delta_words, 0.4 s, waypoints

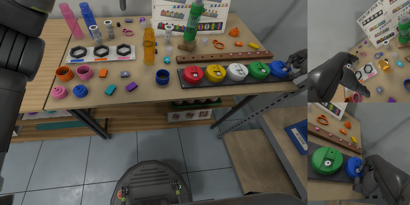R 575 386 383, 2 100 6, 24 -6 97, 12, tips 18 28 106, 18 66 108, 6 44 72, -10 39 62, -21 38 56. L -84 155 439, 0 100 0, 10 0 -99, 96, tips 15 12 123, 21 -106 124, 4 -106 125, -13 -107 122, -28 -104 102. Base. Camera 1233, 1 86 50, 100 -2 0

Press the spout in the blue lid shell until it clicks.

R left 1 down 15 tipaway 0 close 1t500500500i500500500m500500502r500500503l500500501 L right 0 B500500500
